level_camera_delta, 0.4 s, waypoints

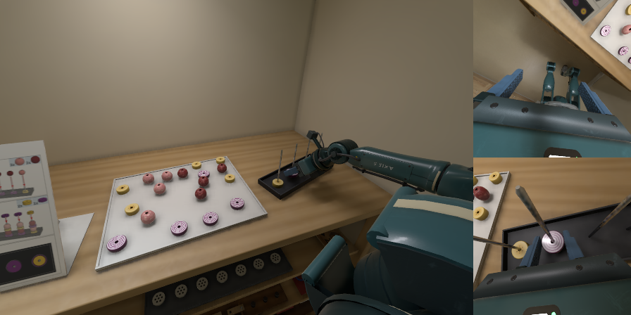R 203 411 592, -43 70 57, 80 0 60, 43. L -364 128 53, 0 100 0, 75 0 66, 110. Base. Head -41 31. Camera 451, 0 51 86, 100 0 0

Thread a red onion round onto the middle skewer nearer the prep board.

R500514501499500500510 L500500500 E500500
